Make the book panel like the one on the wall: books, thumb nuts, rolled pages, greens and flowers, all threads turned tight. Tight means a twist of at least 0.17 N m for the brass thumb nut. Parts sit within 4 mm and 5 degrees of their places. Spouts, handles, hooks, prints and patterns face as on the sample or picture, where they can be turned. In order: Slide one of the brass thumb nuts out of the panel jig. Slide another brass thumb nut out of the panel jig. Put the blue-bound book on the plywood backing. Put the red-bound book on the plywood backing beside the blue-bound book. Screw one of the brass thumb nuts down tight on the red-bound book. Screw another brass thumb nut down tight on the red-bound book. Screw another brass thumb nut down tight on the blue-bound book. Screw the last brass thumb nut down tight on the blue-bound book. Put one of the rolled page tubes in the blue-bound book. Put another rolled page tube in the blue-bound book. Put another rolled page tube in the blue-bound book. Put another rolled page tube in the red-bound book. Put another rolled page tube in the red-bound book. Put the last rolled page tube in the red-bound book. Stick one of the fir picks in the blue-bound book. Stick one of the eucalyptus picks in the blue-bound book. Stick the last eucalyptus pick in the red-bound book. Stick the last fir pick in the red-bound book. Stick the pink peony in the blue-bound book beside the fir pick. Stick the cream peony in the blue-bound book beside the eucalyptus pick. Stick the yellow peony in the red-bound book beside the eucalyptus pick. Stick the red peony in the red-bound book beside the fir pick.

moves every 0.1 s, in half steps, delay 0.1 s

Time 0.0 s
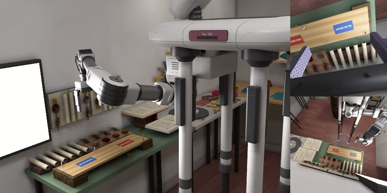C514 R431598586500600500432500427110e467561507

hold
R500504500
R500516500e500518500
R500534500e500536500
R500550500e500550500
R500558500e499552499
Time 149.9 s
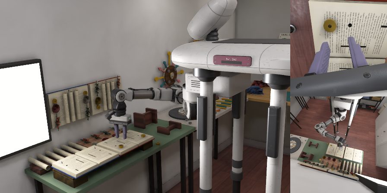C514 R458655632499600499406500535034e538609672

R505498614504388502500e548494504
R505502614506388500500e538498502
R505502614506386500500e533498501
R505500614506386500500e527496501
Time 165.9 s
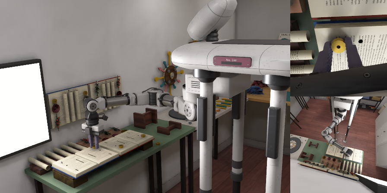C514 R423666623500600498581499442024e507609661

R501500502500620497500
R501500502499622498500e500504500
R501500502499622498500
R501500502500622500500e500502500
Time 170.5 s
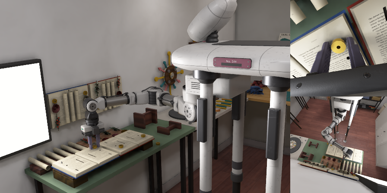C514 R424666623500600499570501572030e507607661

R500498500500380500500e500494500
R500502500500380500500
R501500502500386500490e500496500
R500500500500424500500
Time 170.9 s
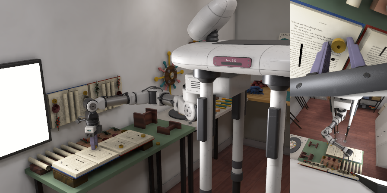C514 R424666623500600499505501600030e507607661

hold
hold
hold
R500502500500500500496
hold
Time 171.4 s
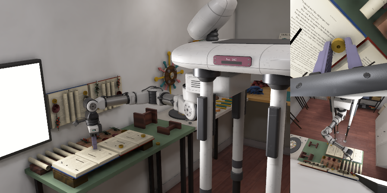C514 R424666623500600499472501596024e507607661

hold
R500502500500546500500e500500500
R500502500500592500500
R500502500500620500500e500502500
R500502500500622500500
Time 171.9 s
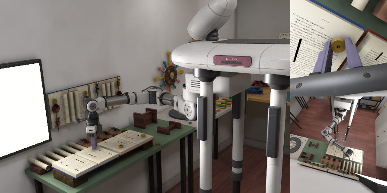C514 R424666623500600499511501599024e507607661

R500502500500622500500e500502500
R500502500500620500500e500502500
R500502500500620500500
R500502500500620500500e500504500
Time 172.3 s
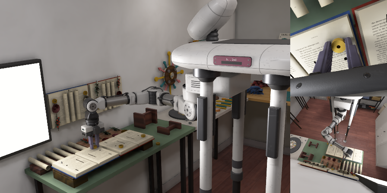C514 R424666623500600499581501559024e507607661

R501502502500622500500
R501502502500622500500e501498502
R501502502499622498500
R501502502499620498500
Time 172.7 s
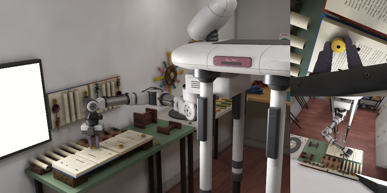C514 R424666623500600499598500479024e507608661

R500502500499620498500e499506498
R500502500500620500500
R500502500500622500500e500500500
R500502500499622498500
